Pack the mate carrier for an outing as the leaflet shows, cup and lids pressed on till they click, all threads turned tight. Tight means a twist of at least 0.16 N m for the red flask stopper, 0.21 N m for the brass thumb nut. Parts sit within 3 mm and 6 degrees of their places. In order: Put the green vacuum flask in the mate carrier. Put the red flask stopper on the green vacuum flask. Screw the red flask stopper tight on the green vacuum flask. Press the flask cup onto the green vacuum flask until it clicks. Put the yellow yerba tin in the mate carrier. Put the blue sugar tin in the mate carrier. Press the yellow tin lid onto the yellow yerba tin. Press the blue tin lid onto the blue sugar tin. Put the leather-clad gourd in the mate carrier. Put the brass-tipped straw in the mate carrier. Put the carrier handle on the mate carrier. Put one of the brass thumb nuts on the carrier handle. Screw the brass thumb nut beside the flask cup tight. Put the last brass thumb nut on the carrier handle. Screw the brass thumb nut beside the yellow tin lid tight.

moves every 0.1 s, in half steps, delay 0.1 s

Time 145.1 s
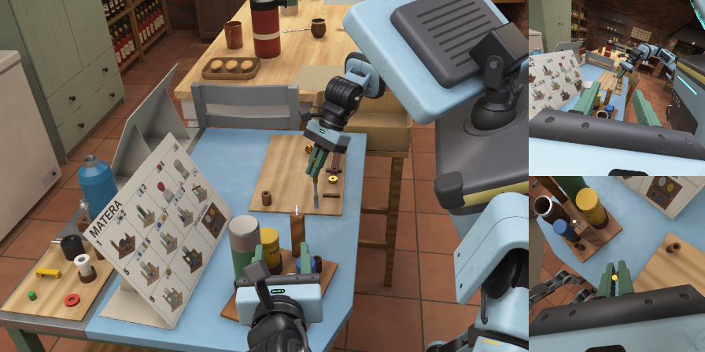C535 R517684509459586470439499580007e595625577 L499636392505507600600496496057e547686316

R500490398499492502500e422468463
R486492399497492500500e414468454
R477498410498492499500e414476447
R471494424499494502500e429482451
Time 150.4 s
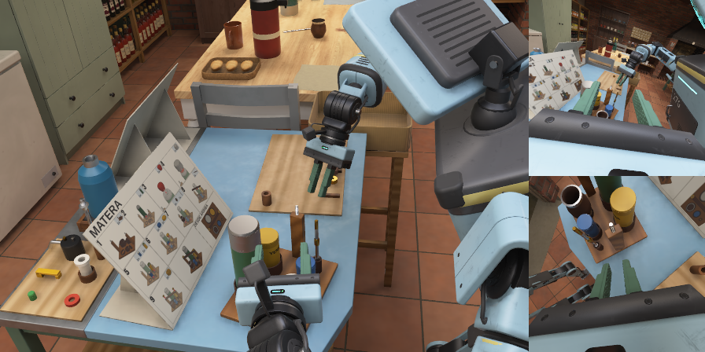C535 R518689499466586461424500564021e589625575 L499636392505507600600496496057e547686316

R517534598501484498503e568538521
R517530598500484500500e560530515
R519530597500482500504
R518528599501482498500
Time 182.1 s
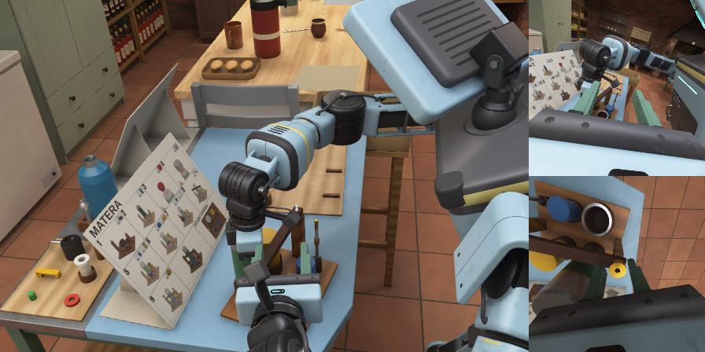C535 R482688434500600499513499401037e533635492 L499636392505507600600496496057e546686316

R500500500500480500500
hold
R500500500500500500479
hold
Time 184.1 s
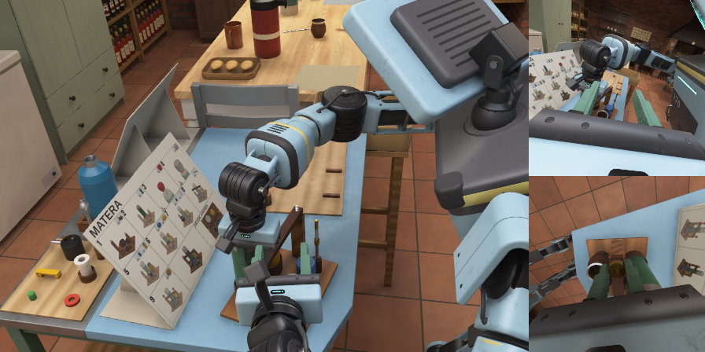C535 R482688433500600499406500535027e533632491 L499636392505507600600496496057e546686316

R500498503501604498500
R500498503500606500500
R502498501500606500500
R502498501501604498500
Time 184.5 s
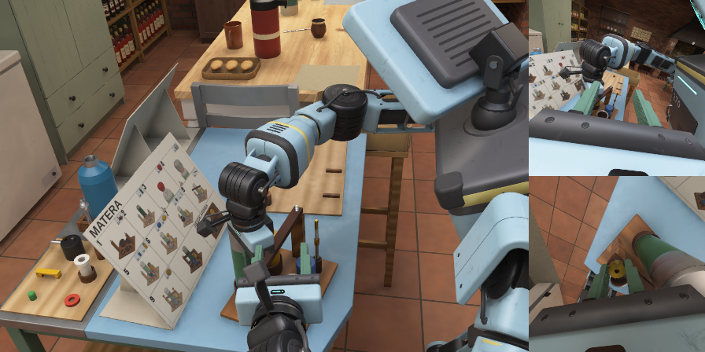C535 R482688433500600499470501595027e533631491 L499636392505507600600496496057e546686316

R502498501501604498500
R502498501500604500500
R502498501502604501500
R502498501501604498500
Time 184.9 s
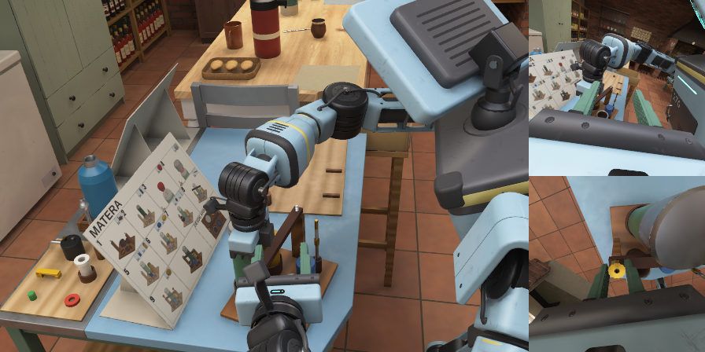C535 R482688433500600499538501593027e533631491 L499636392505507600600496496057e546686316

R502498501500604500500
R502498501502604501500e502484497
R502498501501606498500
R502498501500604500500
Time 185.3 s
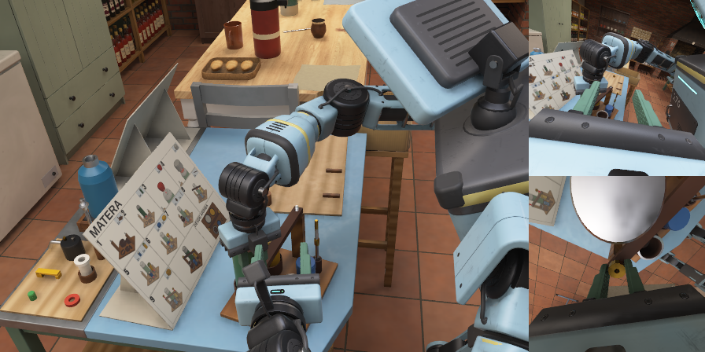C535 R482688433500600499593501538027e533629491 L499636392505507600600496496057e546686316

R500498500500596500500
R500498500501560498500
R500498500500522500500
hold
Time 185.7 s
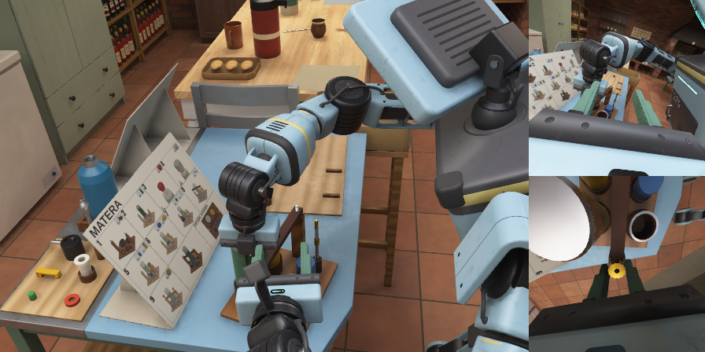C535 R482688433500600499598500482027e534627490 L499636392505507600600496496057e546686316

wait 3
R500496500
hold
hold
R500496500500500500510
hold
hold
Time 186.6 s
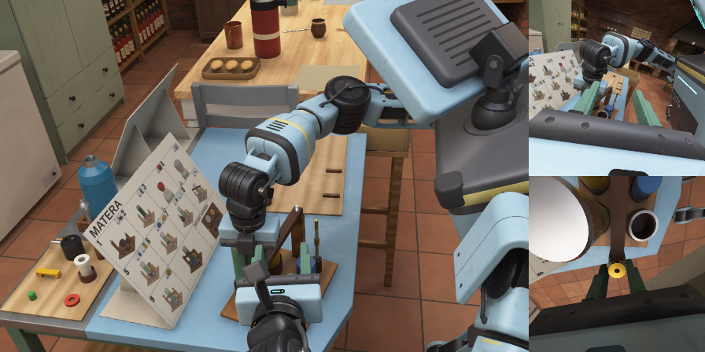C535 R482688434499600499598500481036e534627490 L499636392505507600600496496057e546686316

hold
R500502500500490500500
R500502500500476500500
R500502500500452500500
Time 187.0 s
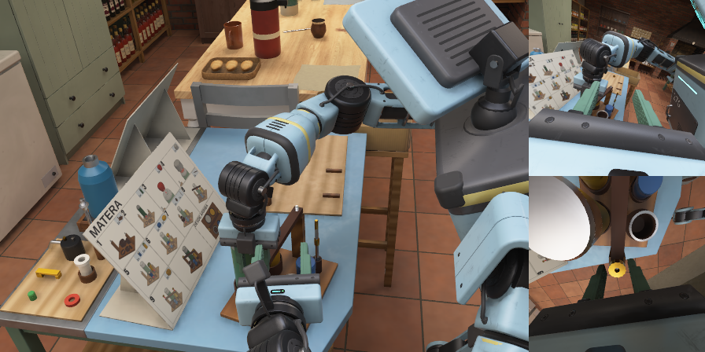C535 R482688433500600499599500487037e534627490 L499636392505507600600496496057e546686316

R500500500500422500500
R500500500500404500500
R500500500500400500500
R500500500500398500500
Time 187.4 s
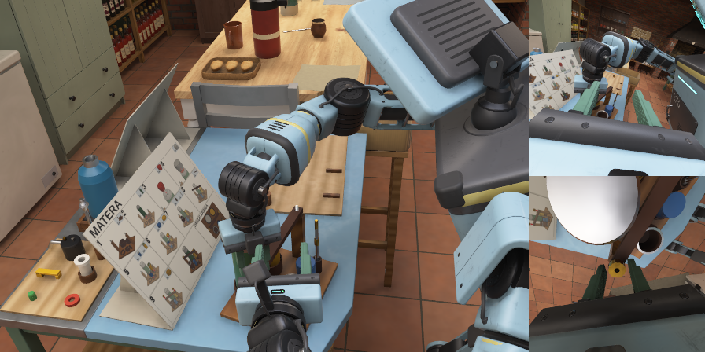C535 R482688433500600499589501546037e533629491 L499636392505507600600496496057e546686316

R500500500500398500500
R500500500500398500500
R499500502500398500500
R500500500500400500500
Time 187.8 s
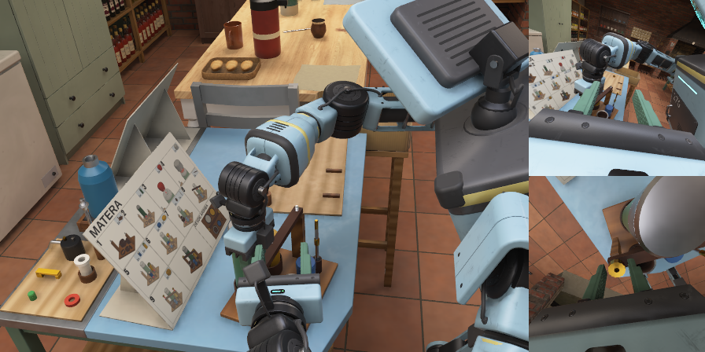C535 R482688433500600499540501592037e533630491 L499636392505507600600496496057e546686316

R500500500500400500500
R500500500500398500500
R500500500500398500500
R500500500500398500500
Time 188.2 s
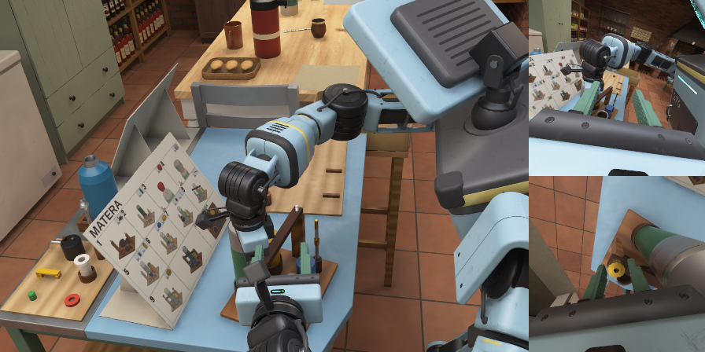C535 R482688434500600500464500593037e533631491 L499636392505507600600496496057e546686316

R500500500500398500500
R500502500500400500500
R501500498500400500500
R500500500500398500500
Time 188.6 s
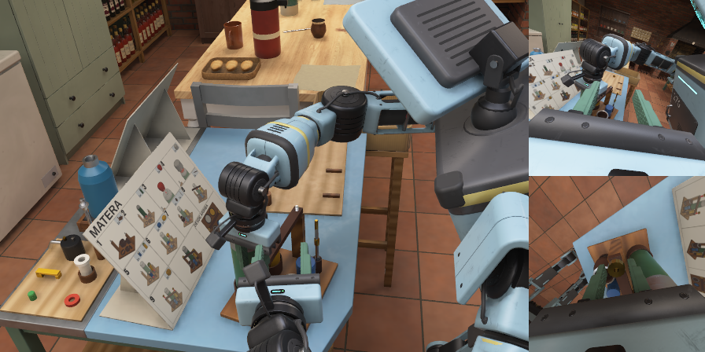C535 R482688434500600500409500541037e533633491 L499636392505507600600496496057e546686316

R500500500500398500500
R500500500498400499500
R500500500500400497500
R500500500500398500500
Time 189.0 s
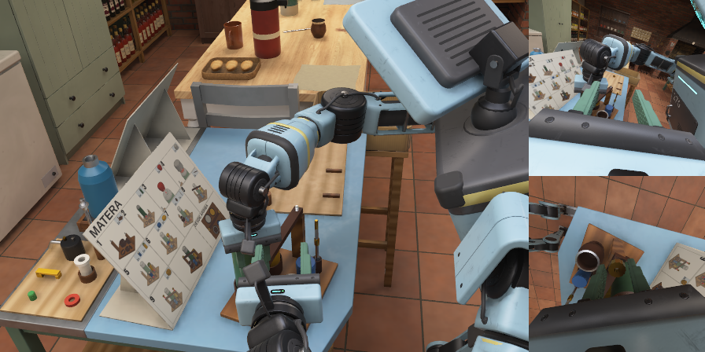C535 R482688434500600499406499466037e533634492 L499636392505507600600496496057e546686316

R501500498500398500500
R500500500500398500500
R500500500500398500500
R500500500500400500500
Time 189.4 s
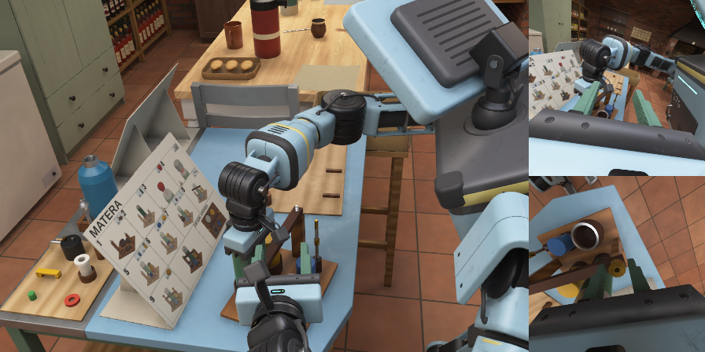C535 R482688434500600499457499410037e533635491 L499636392505507600600496496057e546686316

R500500500500400500500
R500500500500422500500
R500500500500462500500
hold
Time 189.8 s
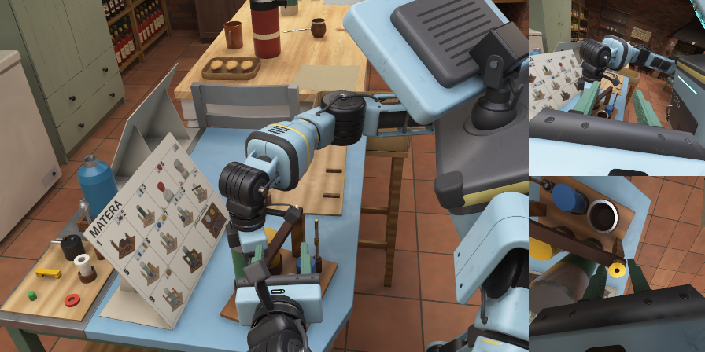C535 R482688434500600499526500403037e533635492 L499636392505507600600496496057e546686316

hold
R500500500500502500479
hold
R500500500500500500500
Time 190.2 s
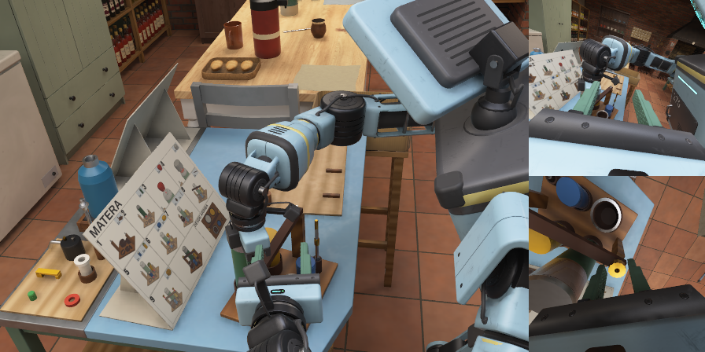C535 R482688434500600499530500405029e533635492 L499636392505507600600496496057e546686316

hold
R500500500500524500500
R500500500500566500500
R500500500500594500500
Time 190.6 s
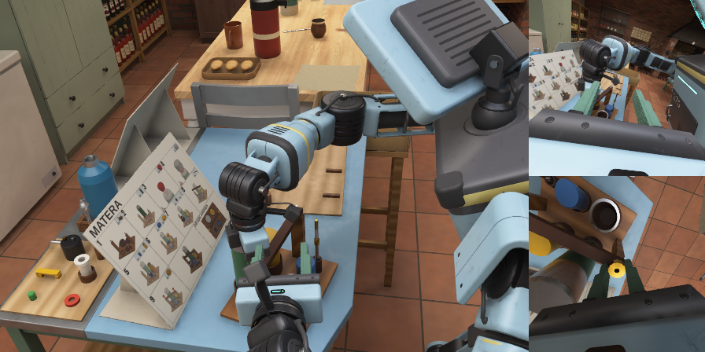C535 R482688434500600499516499401027e533635492 L499636392505507600600496496057e546686316

R500500500500604500500
R499500502500604500500
R499500502500604500500e500492500
R499500502500604500500
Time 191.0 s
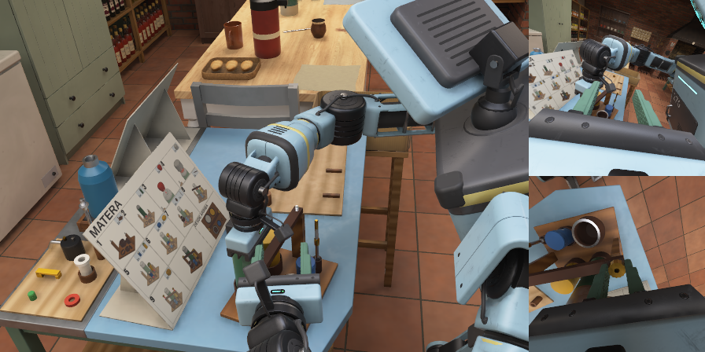C535 R482688433500600499442499419027e533634491 L499636392505507600600496496057e546686316

R499500502502606501500
R499500502502606501500
R500500503500604500500
R500500503500604500500
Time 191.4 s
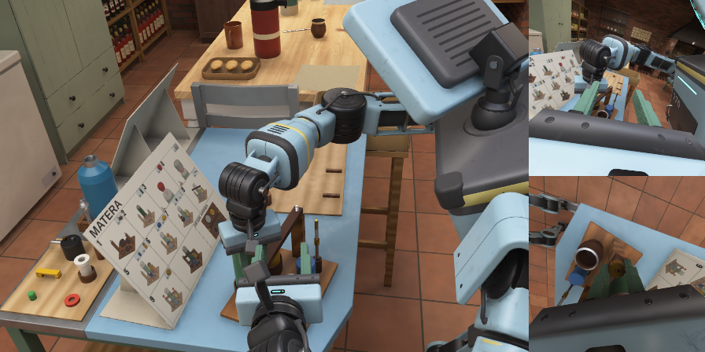C535 R482688433500600499401500486027e533633492 L499636392505507600600496496057e546686316

R500498503501604498500
R500498503500604500500
R502498501500604500500
R502498501501606498500
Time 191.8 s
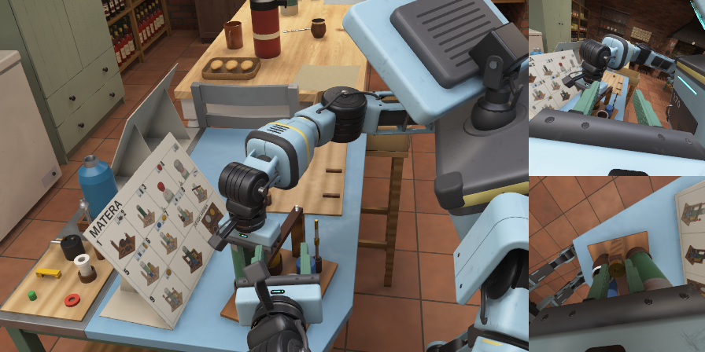C535 R482688433499600499415500552027e533633492 L499636392505507600600496496057e546686316

R502498501501604498500e502488497
R502498501501604498500
R502498501501604498500
R502498501500604500500
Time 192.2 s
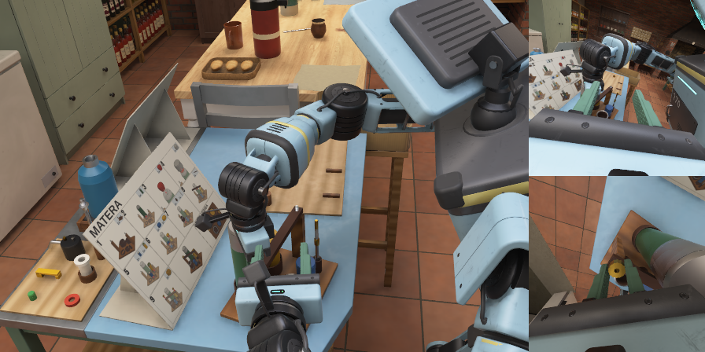C535 R482688433500600499489501599027e533631491 L499636392505507600600496496057e546686316

R502498501500604500500
R502498501501606498500
R502498501501604498500
R502498501500604500500
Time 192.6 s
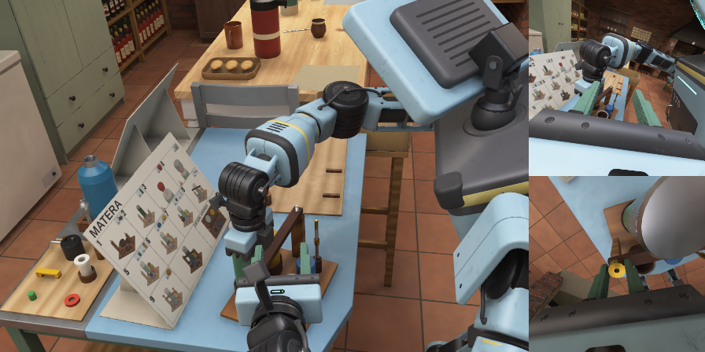C535 R482688433500600499555501583027e533630491 L499636392505507600600496496057e546686316

R502498501500604500500
R500498500501604498500
R500498500501606498500
R500498500500582500500
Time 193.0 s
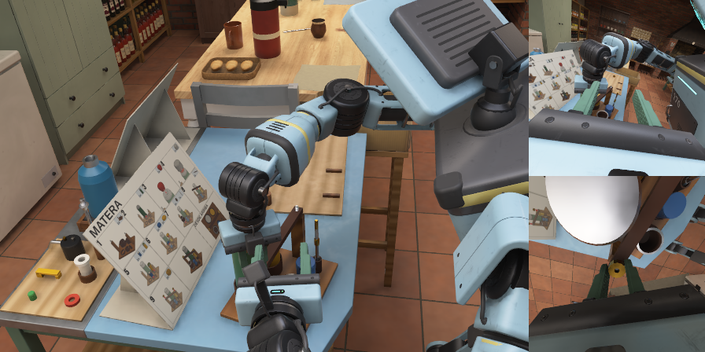C535 R482688434500600499598501519027e533628491 L499636392505507600600496496057e546686316

R500498500500538500500
hold
hold
R500498500500500500510
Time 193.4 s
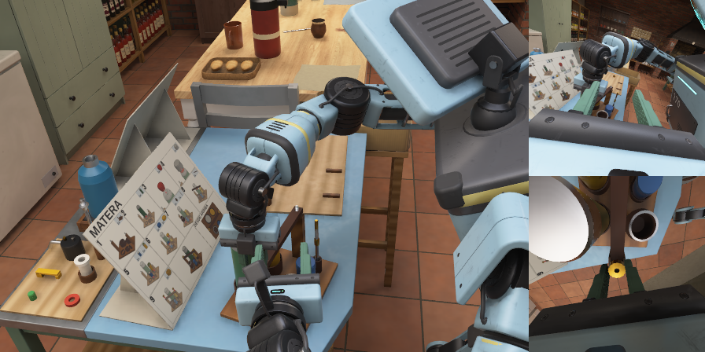C535 R482688434500600499598500482027e533628491 L499636392505507600600496496057e546686316

hold
hold
hold
R500500500500496500500
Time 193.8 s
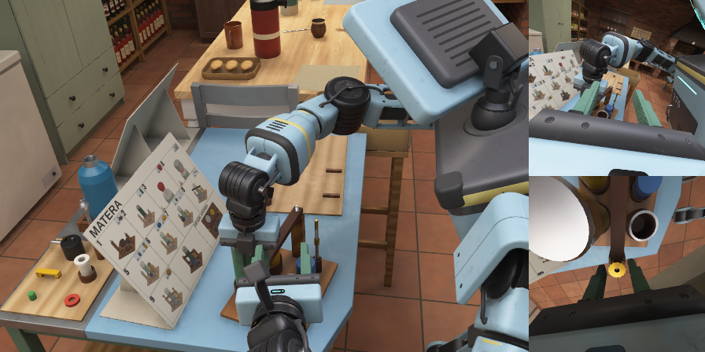C535 R482688434500600499598500482037e534627491 L499636392505507600600496496057e546686316

R500502500500484500500
R500502500500464500500
R500502500501436498500
R500500500501412498500
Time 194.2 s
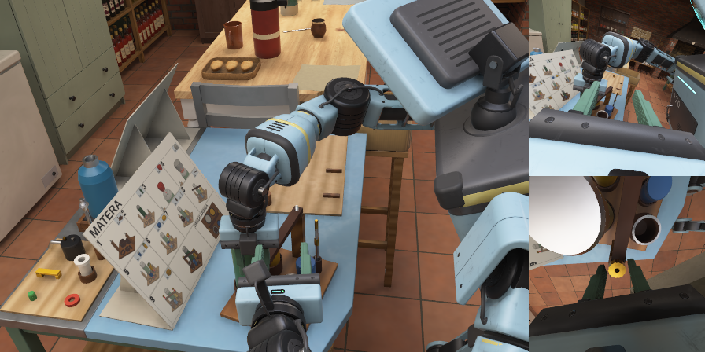C535 R482688434500600500599500510037e533628490 L499636392505507600600496496057e546686316

R500500500500400500500
R500500500500398500500
R500500500500400500500
R500500500500400500500
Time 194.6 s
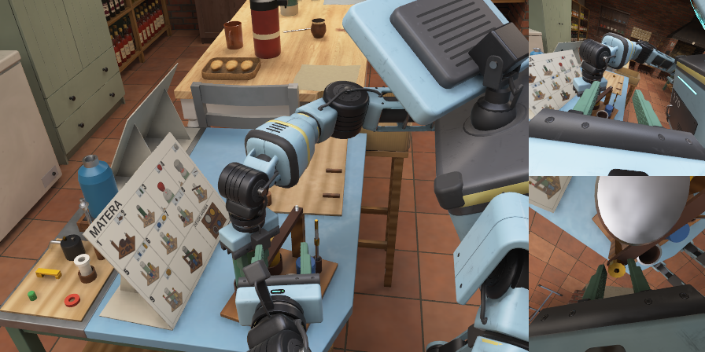C535 R482688433500600500564500576037e533630491 L499636392505507600600496496057e546686316

R502500501498398499500
R500500500498398499500
R500500500500398500500
R501500498500398500500
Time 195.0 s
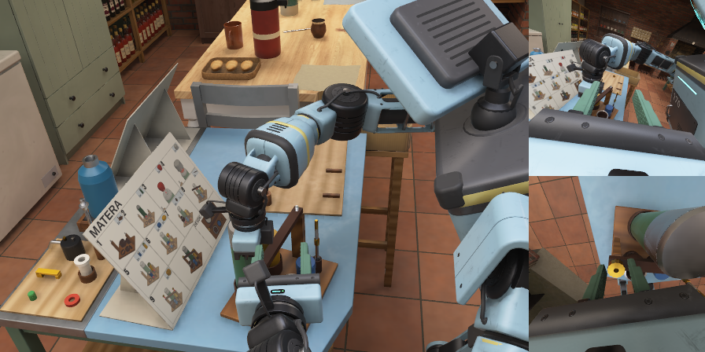C535 R482688434500600499502500600037e533631491 L499636392505507600600496496057e546686316

R501500498500398500500
R500500500500400500500
R499500502500400500500
R500500500498398499500
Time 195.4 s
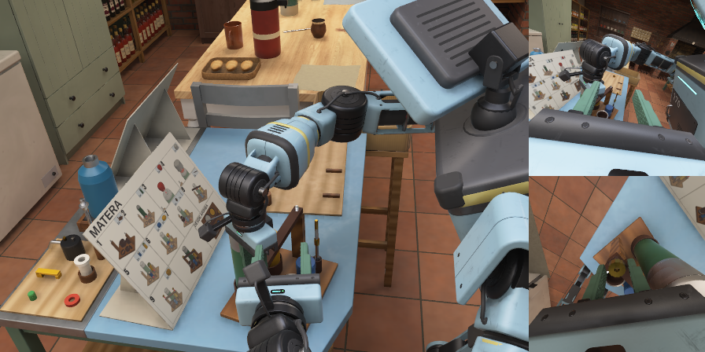C535 R482688434500600500431500573037e533632491 L499636392505507600600496496057e546686316

R500500500498398499500
R500500500500398500500
R500500500500398500500
R500500500500400500500
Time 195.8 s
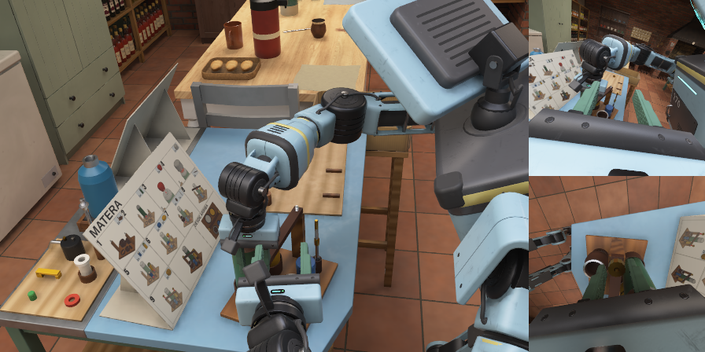C535 R482688434500600500400500493037e533634491 L499636392505507600600496496057e546686316

R500500500500400500500
R500500500500398500500
R500500500500398500500
R500500500500398500500
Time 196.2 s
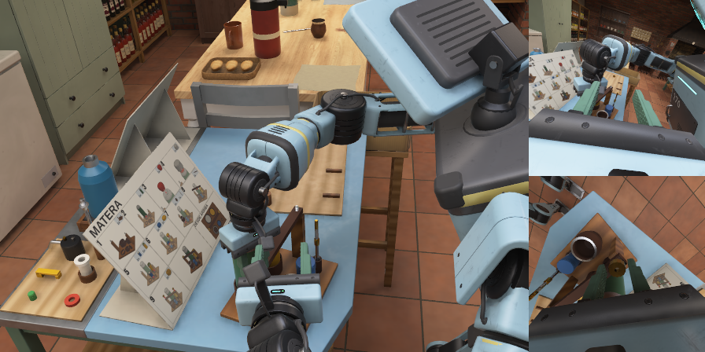C535 R482688434499600500426499432037e533634492 L499636392505507600600496496057e546686316

R500500500498398499500
R500500500501400498500
R500500500500400500500
R500500497500406500500
